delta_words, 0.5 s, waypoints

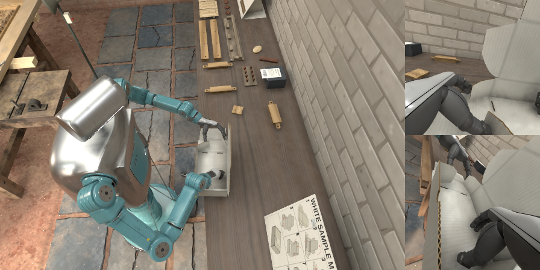R -21 1202 515, 0 100 1, 73 -1 68, 62, tips 15 9 124, 21 86 125, 4 86 125. L -4 1181 742, 23 64 -73, -95 0 -30, 84, tips 15 3 124, 21 -96 125, 4 -96 125. Base. Camera 2058, -5 83 55, 100 6 0

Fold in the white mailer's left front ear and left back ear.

R left 1 down 10 near 3 tipaway 0 open 2t500499500i500501500m500501501 L left 12 up 1 near 20 cw 21 close 1t501498500i500500500m500500500 B500500500
